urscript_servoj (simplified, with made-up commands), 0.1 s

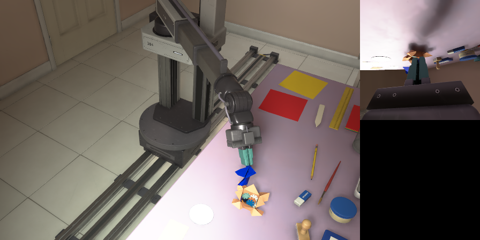R joints -51 180 180 -2 -53 4, 605 671 814, 41 45 -80, -74 68 0, 3. Torso joints 490. Base. Camera 1357 907 1615, -64 -41 -64, -55 84 1
servoj([-0.8868, 0.180, 0.180, -0.0425, -0.9204, 0.0733])
rq_move(247)
set_torso([0.490])
set_base([0.000, 0.000, 0.0000])

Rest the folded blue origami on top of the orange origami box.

servoj([-0.8840, 0.199, 0.199, -0.0428, -0.9394, 0.0687])
rq_move(238)
set_base([0.000, 0.000, -0.0001])
